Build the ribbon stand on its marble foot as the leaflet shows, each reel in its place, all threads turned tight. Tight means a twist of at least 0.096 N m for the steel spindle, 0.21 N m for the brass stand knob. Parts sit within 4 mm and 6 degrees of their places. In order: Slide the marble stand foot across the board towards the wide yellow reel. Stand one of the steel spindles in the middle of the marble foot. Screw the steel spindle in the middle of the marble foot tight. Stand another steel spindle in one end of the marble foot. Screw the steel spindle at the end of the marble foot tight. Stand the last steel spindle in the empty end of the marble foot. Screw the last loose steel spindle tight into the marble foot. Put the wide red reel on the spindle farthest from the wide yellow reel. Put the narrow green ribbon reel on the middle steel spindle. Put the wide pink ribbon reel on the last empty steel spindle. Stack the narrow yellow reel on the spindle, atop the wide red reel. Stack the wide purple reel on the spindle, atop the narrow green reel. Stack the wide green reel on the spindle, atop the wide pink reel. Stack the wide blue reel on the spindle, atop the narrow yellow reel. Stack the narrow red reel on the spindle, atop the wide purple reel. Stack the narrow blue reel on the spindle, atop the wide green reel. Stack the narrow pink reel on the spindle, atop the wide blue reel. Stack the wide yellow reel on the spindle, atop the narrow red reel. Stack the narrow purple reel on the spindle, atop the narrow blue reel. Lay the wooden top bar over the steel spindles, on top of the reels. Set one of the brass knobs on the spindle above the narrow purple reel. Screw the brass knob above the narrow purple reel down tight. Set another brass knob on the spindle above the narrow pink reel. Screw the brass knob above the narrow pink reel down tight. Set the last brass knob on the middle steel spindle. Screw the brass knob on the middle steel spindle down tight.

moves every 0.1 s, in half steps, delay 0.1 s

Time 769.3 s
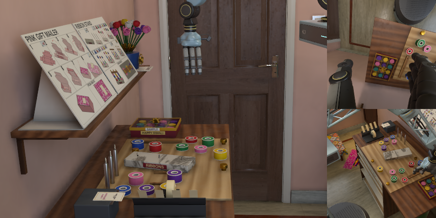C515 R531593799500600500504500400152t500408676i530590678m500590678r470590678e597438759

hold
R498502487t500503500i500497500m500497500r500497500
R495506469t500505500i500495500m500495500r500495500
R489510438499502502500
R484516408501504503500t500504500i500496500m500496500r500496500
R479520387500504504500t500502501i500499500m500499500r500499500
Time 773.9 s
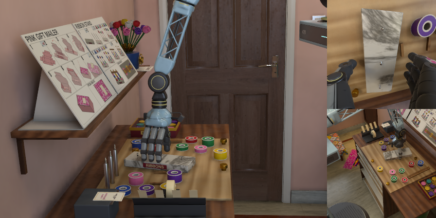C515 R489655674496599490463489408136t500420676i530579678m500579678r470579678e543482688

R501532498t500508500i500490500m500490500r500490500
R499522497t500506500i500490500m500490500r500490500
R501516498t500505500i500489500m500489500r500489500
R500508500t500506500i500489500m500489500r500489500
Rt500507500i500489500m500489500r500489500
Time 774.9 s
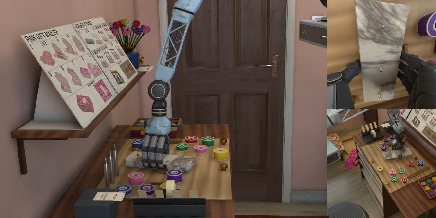C515 R489662673496599490463490408097t500436676i530556678m500557678r470557678e541489687

R501492498t500520500i500486499m500485499r500486499
R503484499t500523499i500486499r500486499
R513482498t500526499i500484499m500484499r500483499
R527482497r500484499
R537482496r500485499
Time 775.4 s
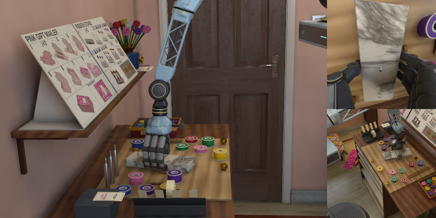C515 R491662673496599490463490408094t500436676i530554678m500554678r470554678e542488687

R540482495
R539484492
R541470493
R541470493
R542478494
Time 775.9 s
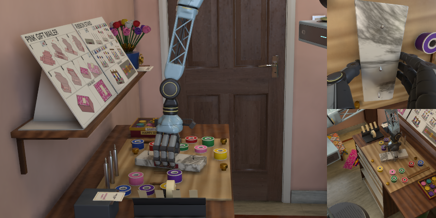C515 R501660671496599490463489408094t500435676i530553678m500553678r470553678e543483687

R542488494
R538486494
R531488495
R525494496
R513500498
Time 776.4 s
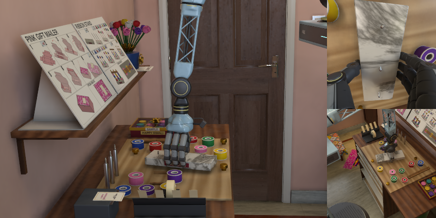C515 R511660670495599490463489408094t500435676i530553678m500553678r470553678e543480687

R506500501
R501494503
R501492503
hold
hold
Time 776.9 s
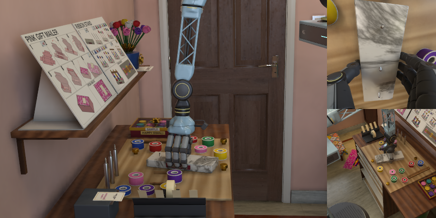C515 R512662670496599490463490408094t500436676i530553678m500553678r470553678e543481686

R501504503t500514500i500493499m500493499r500493499
R502502504t500499500i500499500m500499500r500499500
Ri500501500m500501500r500501500
R503498502t500499500
R503488502i500501500m500501500r500501500
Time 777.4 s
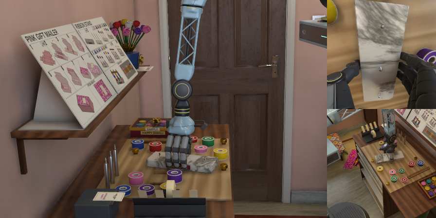C515 R512662670496599490463490408098t500434676i530555678m500555678r470555678e543481686

R503476502t500499500
R502462501t500495500i500505500m500505500r500505500
R502456501t500493500i500512500m500511500r500511500
R500460500t500492500i500513500m500513500r500513500
R503472499t500493500i500511500m500511500r500511500
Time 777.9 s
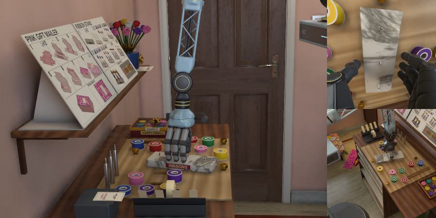C515 R512654670496599490463489408111t500429676i530563679m500563679r470563679e545475687

R500486500t500497500
hold
Rt500501499
hold
R499498497t500504500
R489494487501500503500t500507500i500497499m500497499r500496499
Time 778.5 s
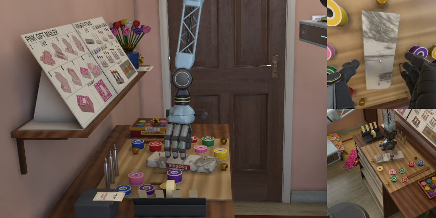C515 R512651670496599490463489408121t500426676i530571679m500571679r470571679e546471687

R474490473505500507500t500510500i500493499m500493499r500493499
R455484454508500514500t500510500i500490499m500490499r500490499
R440476436511498518500t500508500i500490500m500490500r500490500
R431472428511498520500t500506500i500489500m500489500r500489500
R429470427511500520500t500505500i500489500m500489500r500489500
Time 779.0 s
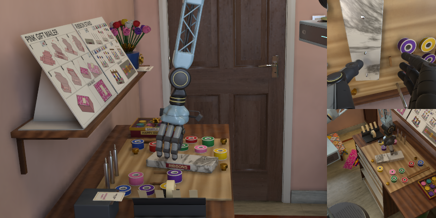C515 R501647659486599495465490407099t500438676i530560678m500560678r470560678e547469672

R429472427513500521500t500506500i500488500m500488500r500489500
R430472425513500521500t500507500i500489500m500489500r500489500
R428472424512498523500t500508500i500495500m500495500r500495500
R427472426512500523500t500509500i500495500m500495500r500495500
R427472426512500523500t500510500i500495500m500495500r500495500
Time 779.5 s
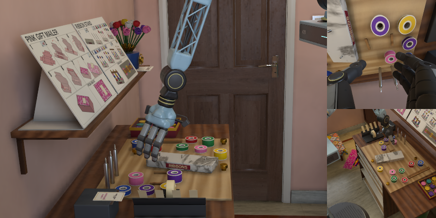C515 R482640640467594505467493406076t500446676i530546678m500546678r470546678e554470639

R428474424513500521500t500501500i500499500m500499500r500499500
R428474424514500524500t500508499i500495500m500495500r500495500
R428474424514500524500t500502500i500498500m500498500r500498500
R433478432510500522500t500501500i500500501m500500501r500500501
R439488446508500518500t500508500i500496500m500496500r500496500
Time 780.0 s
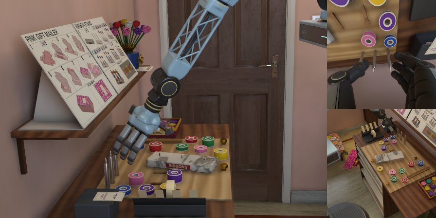C515 R463633620450586514467496405063t500454675i530541678m500541678r470541678e569482607

R452502470506500513500t500502500i500499500m500499500r500499500
R466516487505500507500t500503500i500498500m500498500r500498500
R479518500t500499500i500502500m500502500r500502500
hold
hold
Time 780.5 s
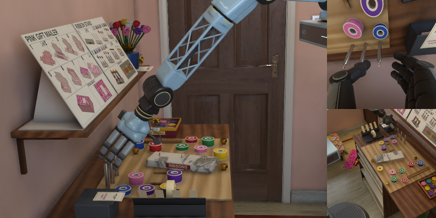C515 R453634614444581517467498405059t500457676i530540678m500540678r470540678e574496598

hold
R499504502i500499500m500499500r500499500
R488518509t500504500i500496500m500496500r500496500
R478532515t500507500i500492500m500492500r500493500
R472538516t500510500i500490500m500490500r500490500
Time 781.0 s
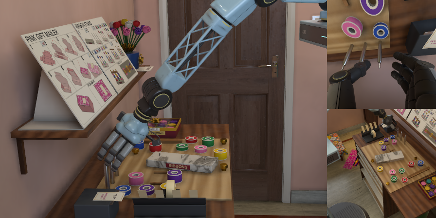C515 R451637615444581517468498405057t500458676i530539678m500539678r470539678e573498598

R473536515t500512500i500489500m500489500r500489500
R480530511t500512500i500489500m500489500r500488500
R486522508t500512500i500489500m500489500r500488500
R490512506t500511500i500488500m500488500r500488500
R494506503t500512500i500489500m500489500r500489500
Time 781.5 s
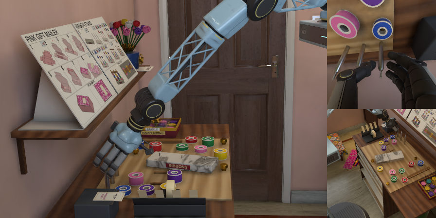C515 R446645618444581518467498405025t500475676i530523678m500523678r470522678e568508603

Rt500503499i500498499m500498499r500498499
R500502500t500508497i500496498m500495498r500495498
Rt500514494i500493497m500492496r500493497
Rt500517493i500491497m500489496r500491497
Rt500514494
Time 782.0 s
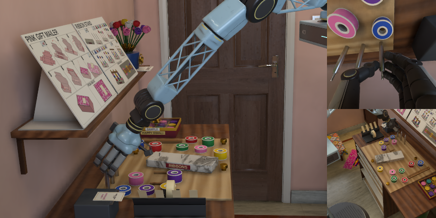C515 R445646618444581517468498405011t500484674i530512676m500518678r470512676e568509604

Ri500496499m500486496r500496499
Rt500512495m500484495
R500496500
R500482500t500511496
R502464501t500510496
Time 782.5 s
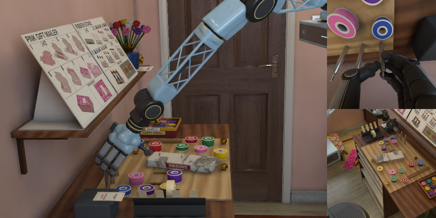C515 R445645618444581517468498405010t500486674i530507675m500519679r470506675e568509604

R505450503
R513446510t500509497i500500501r500501501
R533456526t500508497i500501501m500485495
R558468544
R579472559t500507497
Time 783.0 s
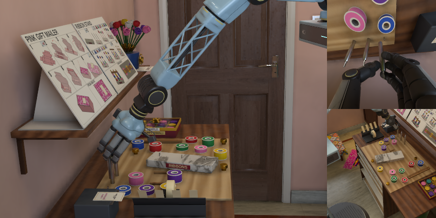C515 R450634622444581517468498405010t500486674i530507675m500519679r470507675e569496603

R590474568t500506498m500487496
R596478573i500501501r500501501
R598486574t500505499m500486496
R598492574m500487496e501446522
R598498574t500505498i500501500m500489496r500501500e497456526
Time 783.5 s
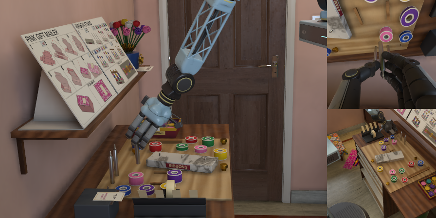C515 R474628640443581517468497405011t500484675i530508676m500518679r470508676e571476606

R598502574t500505498i500502500m500490496e494464527
R598502574t500504499m500491497r500502501e491474527
R596502573t500503499i500502501e490476529
R593502571e488484530
R583502564e488492525
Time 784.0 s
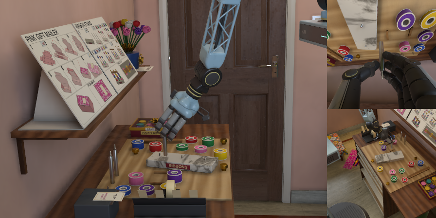C515 R500629660443581517468497405011t500483676i530511677m500518679r470510677e570467613

R568504550t500503499m500492497r500501500e488498516
R546512533e489510512
R524518518e490518506
R508514509m500491497e495514501
Re498504499
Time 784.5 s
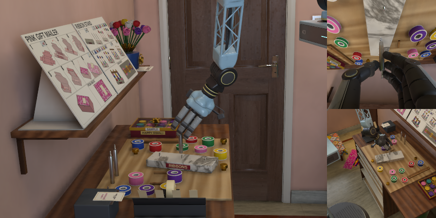C515 R513632670444581517468497405012t500483676i530511677m500518679r470511677e566468617

hold
hold
R502504504
R505508507498500499500
R503512506
